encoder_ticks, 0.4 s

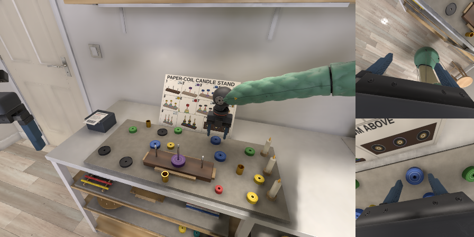R joints 108 41 -124 102 -80 66 -105, 786 -220 62, 0 0 -100, -34 -94 0, 67. L joints 124 81 -98 140 -67 102 -119, 447 364 326, 0 0 -100, 0 -100 0, 110. Torso joints 607. Camera 150 -1 585, 83 -3 -55, -4 -100 0
3281,2517,636,3209,1134,2798,848,67,3460,2971,932,3642,1285,3207,695,110,607

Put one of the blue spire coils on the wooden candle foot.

3261,2513,632,3203,1119,2783,852,67,3460,2970,932,3642,1285,3207,695,110,607
